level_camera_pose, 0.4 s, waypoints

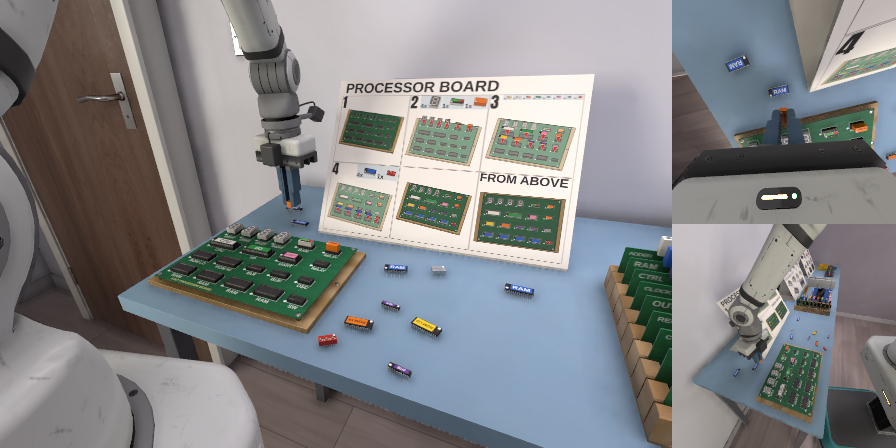R -101 255 645, 1 100 0, 81 -1 -59, 9. Base. Camera 324, -3 44 90, 100 6 0
R475564411501600500581499441009 B500500500

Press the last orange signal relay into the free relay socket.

R476564393501600499600499505000
